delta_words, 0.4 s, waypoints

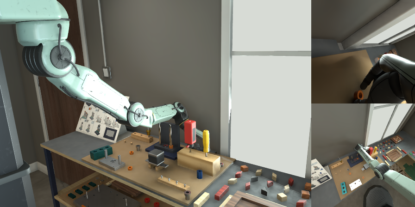R 186 609 1210, -8 94 -33, 97 0 -25, 13, tips 19 34 149, 20 79 150, 8 53 90, -13 49 80. Base. Camera 641, -1 26 97, 100 6 0

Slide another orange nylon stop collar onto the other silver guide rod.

R left 1 down 4 near 1 tipaway 0 close 13t500508500i501492501m500500500r500500500
